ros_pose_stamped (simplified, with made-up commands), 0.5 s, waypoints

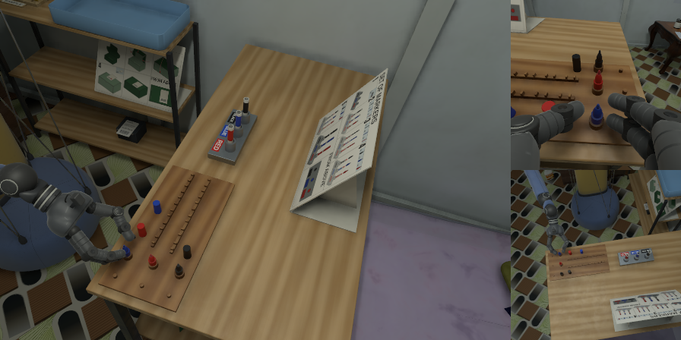R 780 -357 59, 83 -2 -55, -2 -100 0, 30, tips 0 -27 176, 15 25 178, -15 25 178. Base. Camera 1149 -723 886, -12 64 -76, 96 28 8
pose: {position: {x: 0.7799, y: -0.3568, z: 0.0589}, orientation: {x: 0.881, y: -0.011, z: 0.473, w: 0.004}}
gripper: {position: 0.0298}
thumb: {thumb_x: 0.0000, thumb_y: -0.0270, thumb_z: 0.1762}
index: {index_x: 0.0152, index_y: 0.0252, index_z: 0.1779}
middle: {middle_x: -0.0152, middle_y: 0.0255, middle_z: 0.1781}
base: {forward: 0.0000, left: 0.0000, turn_left: 0.000}

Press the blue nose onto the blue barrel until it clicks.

pose: {position: {x: 0.7819, y: -0.3561, z: 0.0467}, orientation: {x: 0.881, y: -0.011, z: 0.473, w: 0.004}}
gripper: {position: 0.0133}
thumb: {thumb_x: 0.0000, thumb_y: -0.0191, thumb_z: 0.1762}
index: {index_x: 0.0152, index_y: 0.0157, index_z: 0.1779}
middle: {middle_x: -0.0152, middle_y: 0.0158, middle_z: 0.1781}
